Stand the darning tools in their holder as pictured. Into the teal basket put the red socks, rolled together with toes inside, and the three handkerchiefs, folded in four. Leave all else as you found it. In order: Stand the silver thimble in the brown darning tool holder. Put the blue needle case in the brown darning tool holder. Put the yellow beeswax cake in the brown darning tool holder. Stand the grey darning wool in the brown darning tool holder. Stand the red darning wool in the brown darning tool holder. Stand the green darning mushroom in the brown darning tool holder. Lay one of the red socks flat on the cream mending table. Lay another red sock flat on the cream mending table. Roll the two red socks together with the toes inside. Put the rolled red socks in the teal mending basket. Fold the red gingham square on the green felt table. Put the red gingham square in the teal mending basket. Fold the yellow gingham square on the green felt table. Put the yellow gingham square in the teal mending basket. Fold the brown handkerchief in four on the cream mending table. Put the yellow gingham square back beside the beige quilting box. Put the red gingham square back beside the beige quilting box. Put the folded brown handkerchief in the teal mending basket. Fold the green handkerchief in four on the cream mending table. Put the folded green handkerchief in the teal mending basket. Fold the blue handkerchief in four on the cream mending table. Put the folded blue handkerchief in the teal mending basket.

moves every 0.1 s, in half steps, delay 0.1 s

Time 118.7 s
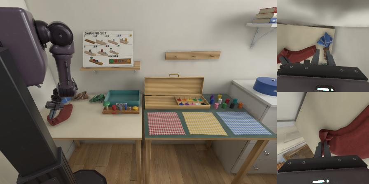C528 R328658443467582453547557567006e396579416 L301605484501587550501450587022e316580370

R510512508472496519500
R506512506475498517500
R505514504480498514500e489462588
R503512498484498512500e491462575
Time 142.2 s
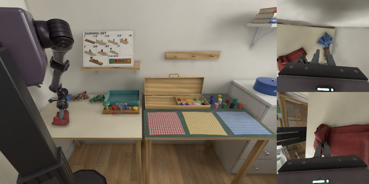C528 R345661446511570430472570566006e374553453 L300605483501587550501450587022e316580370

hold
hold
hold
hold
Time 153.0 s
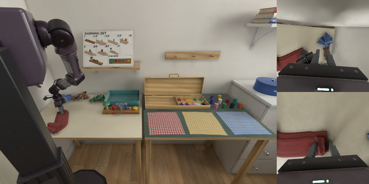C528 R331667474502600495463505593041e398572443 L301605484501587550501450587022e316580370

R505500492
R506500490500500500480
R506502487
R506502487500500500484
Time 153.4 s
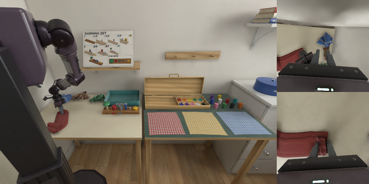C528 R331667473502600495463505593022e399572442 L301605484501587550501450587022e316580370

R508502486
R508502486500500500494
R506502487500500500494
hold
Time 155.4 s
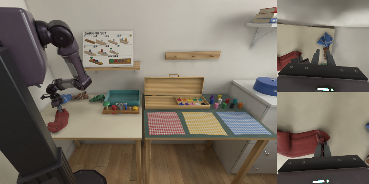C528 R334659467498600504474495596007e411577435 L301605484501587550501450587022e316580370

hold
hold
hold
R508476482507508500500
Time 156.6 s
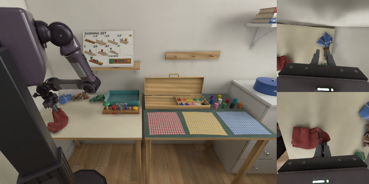C528 R342641447498598522494478597006e430577427 L301605484501587550501450587022e316580370

R514486429513518499500
R500500433512518500500
R487512435512516500500
R480522438512516497500
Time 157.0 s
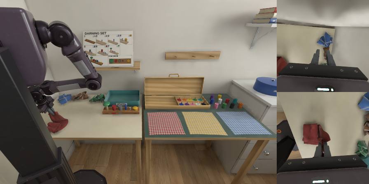C528 R345638432502595532507468595006e430576433 L301605484501587550501450587022e316580370

R475528443512516497500
R478536448513516499500
R481540453513516499500
R484544461512516497500
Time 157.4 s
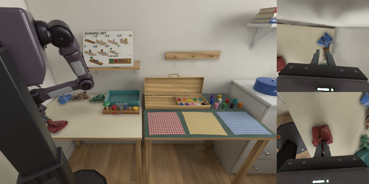C528 R340645420508591541517459589006e415577435 L301605484501587550501450587022e316580371

R486542469511514496500
R493526481506508499500
hold
hold
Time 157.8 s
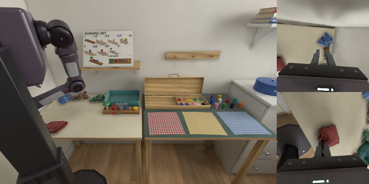C528 R337653413514587547525451584006e404578430 L300605483501587550501450587022e316580370

hold
hold
hold
R505476509499500505500
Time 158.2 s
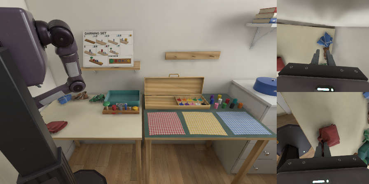C528 R338653413514587546525452584006e404578430 L301605484501587550501450587022e316580370

R510450524497500511500
R520440542495500512500
R528438551495500512500
R531436556495498512500
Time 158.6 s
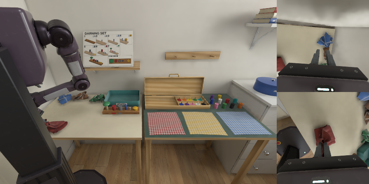C528 R339645418508589544528455585006e412577436 L300605483501587550501450587022e316580370

R531436556495498512500
R529436553495498512500
R524436549496498514500
R523438542496498514500
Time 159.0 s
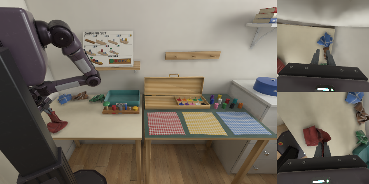C528 R346631430499592540530462587006e429572441 L301605484501587550501450587022e316580370

R520440537495498512500
R516446528495498512500
R513452518495498512500
R509460511495496508500
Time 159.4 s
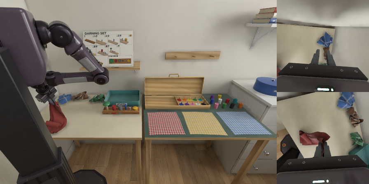C528 R350618439489593536532469589006e443569438 L301605484501587550501450587022e316580370

R506472506495496503500
R503484501497500502500
hold
hold
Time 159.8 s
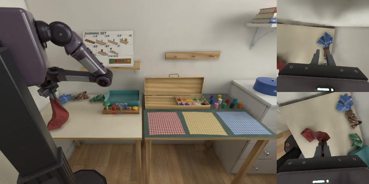C528 R352611441485593532531473591006e449569430 L301605484501587550501450587022e316580371

hold
hold
hold
hold
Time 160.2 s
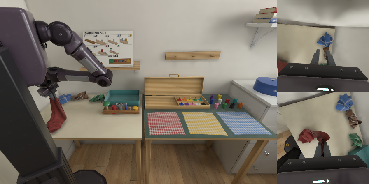C528 R352612441485593533531473591006e449569431 L301605484501587550501450587022e316580371

R500500496
R500500496
hold
hold
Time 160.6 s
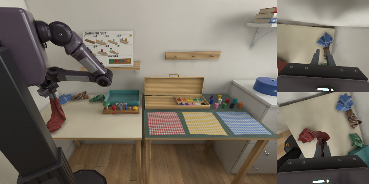C528 R352612441485593533531473591006e449569431 L301605484501587550501450587022e316580371

hold
hold
hold
R496494498501500502500e496504493
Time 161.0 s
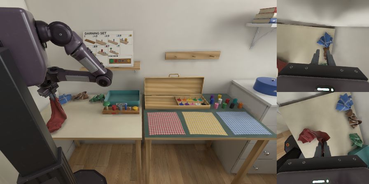C528 R352612441485593533531473591006e449569431 L301605484501587550501450587022e316580371

R493486500
R488474503504502502500
R483466503506502503500
R478456506509502504500
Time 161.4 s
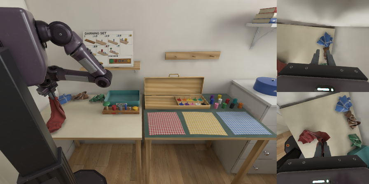C528 R350609441484593534532473591006e448570430 L301605484501587550501450587022e316580371

R475450508510502506500
R473448509510504506500
R473446509510504506500
R472446507510502506500
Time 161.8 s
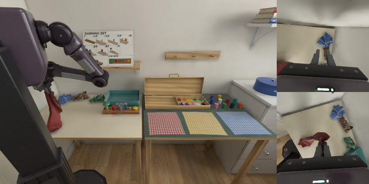C528 R345599444481589541535467588006e441572434 L301605484501587550501450587022e316580370

R474450506509502504500
R478456506508502505500
R482462506508502505500
R487470505506502503500
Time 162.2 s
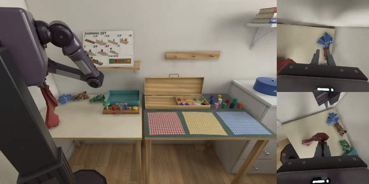C528 R339588446479586547537463585006e432574437 L301605484501587550501450587022e316580370

R492480502
hold
R499496498
hold
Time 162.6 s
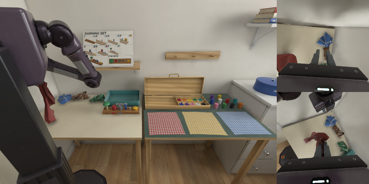C528 R337584447478584549538461584006e429574438 L301605484501587550501450587022e316580370

hold
R501500497
hold
hold
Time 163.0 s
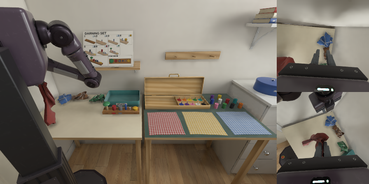C528 R337583447478584549538461584006e429574438 L301605484501587550501450587022e316580370

hold
hold
hold
hold
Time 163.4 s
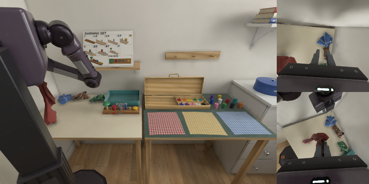C528 R337583447478584549538461584006e429574438 L301605484501587550501450587022e316580370

R501498497499504503500
R501498497499510505500
R501500497498516508500
R501500495495520512500
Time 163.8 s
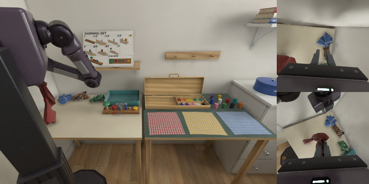C528 R337583447478584549542462583006e428574438 L301605484501587550501450587022e316580370

R501500495493526516500
R501498495491532519500
R501498495490536522500
R501498495491538524500
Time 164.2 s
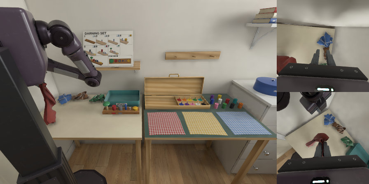C528 R337584446478584549561472574006e429573440 L301605484501587550501450587022e316580370

R501498495491540524500
R501498495489542525500
R501500495488540523500
R501500495490538522500
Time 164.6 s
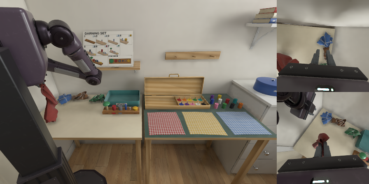C528 R338583446478584550584491553006e429572443 L301605484501587550501450587022e316580370

R501500495492538521500
R501498495492534521500
R501498495492528518500
R501498495494524513500
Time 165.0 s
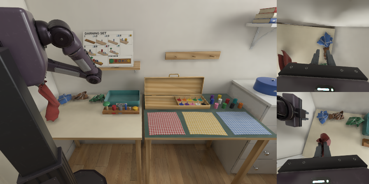C528 R338583445478584550596509528006e429570445 L301605484501587550501450587022e316580370

R501500497496518509500
R501500497497510506500
hold
R501498497501502502500
